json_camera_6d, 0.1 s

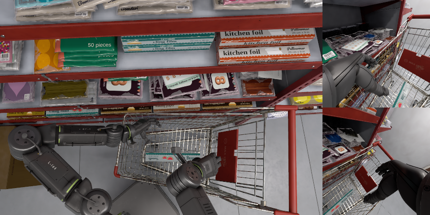R 132 173 826, -9 11 99, 96 -25 11, 70, tips 13 -2 105, 18 81 105, 3 81 105, -10 81 102, -24 82 89. L -33 112 1076, 54 48 69, -50 84 -20, 70, tips 13 2 105, 20 -81 105, 5 -81 105, -8 -34 55, -18 -33 50. Camera 1986, 0 -25 -97
{"right": {"position": [0.132, 0.173, 0.826], "rotation": [-0.257, -0.962, 0.088, 0.963, -0.247, 0.112], "gripper": 0.070, "thumb": [0.013, -0.002, 0.105], "index": [0.018, 0.081, 0.105], "middle": [0.003, 0.081, 0.105], "ring": [-0.010, 0.081, 0.102], "little": [-0.024, 0.082, 0.089]}, "left": {"position": [-0.033, 0.112, 1.076], "rotation": [0.680, 0.240, -0.693, -0.498, 0.845, -0.196], "gripper": 0.070, "thumb": [0.013, 0.002, 0.105], "index": [0.020, -0.081, 0.105], "middle": [0.005, -0.081, 0.105], "ring": [-0.008, -0.034, 0.055], "little": [-0.018, -0.033, 0.050]}}

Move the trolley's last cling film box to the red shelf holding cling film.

{"right": {"position": [0.130, 0.173, 0.892], "rotation": [-0.079, -0.996, 0.028, 0.991, -0.075, 0.109], "gripper": 0.070, "thumb": [0.013, -0.002, 0.104], "index": [0.018, 0.080, 0.105], "middle": [0.003, 0.081, 0.105], "ring": [-0.010, 0.081, 0.102], "little": [-0.024, 0.082, 0.089]}, "left": {"position": [-0.016, 0.144, 1.121], "rotation": [0.705, 0.097, -0.702, -0.421, 0.855, -0.304], "gripper": 0.070, "thumb": [0.013, 0.002, 0.104], "index": [0.020, -0.080, 0.105], "middle": [0.005, -0.081, 0.105], "ring": [-0.008, -0.034, 0.056], "little": [-0.018, -0.032, 0.050]}}
